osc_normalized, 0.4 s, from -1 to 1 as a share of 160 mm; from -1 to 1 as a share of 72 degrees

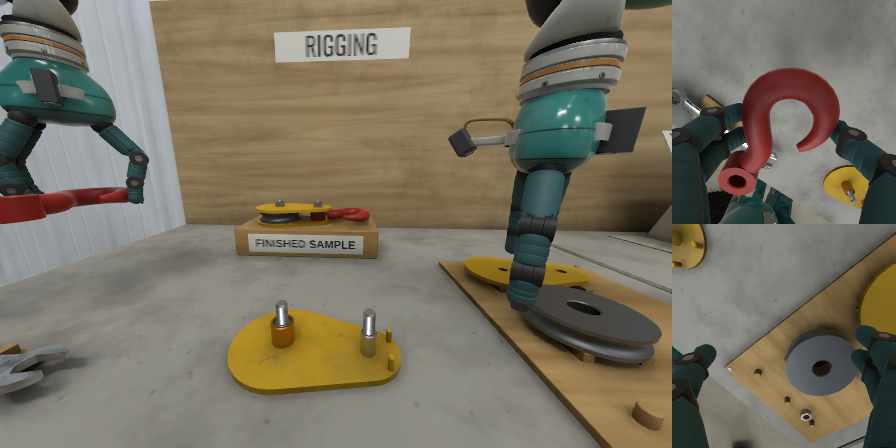R 421 -166 85, 0 0 -100, 81 -59 0, 122, tips 0 -70 146, 12 69 147, -12 69 147. L 470 348 140, -1 -1 -100, 64 -77 0, 68, tips 0 47 145, 12 -39 147, -12 -38 147. Base. Head 4 14. Camera 202 6 175, 97 7 -24, 7 -100 0

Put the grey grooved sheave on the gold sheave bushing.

[0.029, -0.347, -0.002, -0.003, -0.001, -0.042, -0.93, 0.000, 0.000, 0.000, 0.000, 0.000, 0.000, 0.000, 0.000, 0.000, 0.000, 0.000, 0.000, 0.000, 0.000, 0.000, 0.15, 0.000, 0.000, 0.000, 0.000, 0.000, 0.000, 0.000, 0.000, 0.000, 0.000, 0.000, 0.000, 0.000, 0.000]
